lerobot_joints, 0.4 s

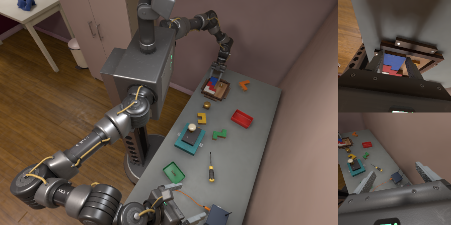R joints 85 123 -64 124 -46 37 -119, 325 -519 508, 71 48 -52, 68 -65 33, 110. L joints 71 60 -122 66 -43 33 -3, 408 518 34, -11 -41 -91, 96 -27 0, 62. Torso joints 917. Base. Camera 277 -649 1173, -11 55 -83, 98 22 2
{"right_j1.pos": 85.2, "right_j2.pos": 123.2, "right_j3.pos": -64.4, "right_j4.pos": 124.0, "right_j5.pos": -45.7, "right_j6.pos": 36.8, "right_j7.pos": -118.7, "right_grip.pos": 100, "left_j1.pos": 71.1, "left_j2.pos": 59.6, "left_j3.pos": -121.8, "left_j4.pos": 66.5, "left_j5.pos": -42.6, "left_j6.pos": 33.2, "left_j7.pos": -2.8, "left_grip.pos": 57, "t1.pos": 916.5, "forward.pos": 0.0, "left.pos": 0.0, "turn_left.pos": 0.0}

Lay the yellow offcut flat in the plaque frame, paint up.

{"right_j1.pos": 85.2, "right_j2.pos": 123.3, "right_j3.pos": -64.4, "right_j4.pos": 123.9, "right_j5.pos": -45.7, "right_j6.pos": 36.9, "right_j7.pos": -118.8, "right_grip.pos": 100, "left_j1.pos": 74.5, "left_j2.pos": 61.8, "left_j3.pos": -122.0, "left_j4.pos": 70.6, "left_j5.pos": -44.9, "left_j6.pos": 31.7, "left_j7.pos": -2.3, "left_grip.pos": 57, "t1.pos": 916.6, "forward.pos": 0.0, "left.pos": 0.0, "turn_left.pos": 0.0}
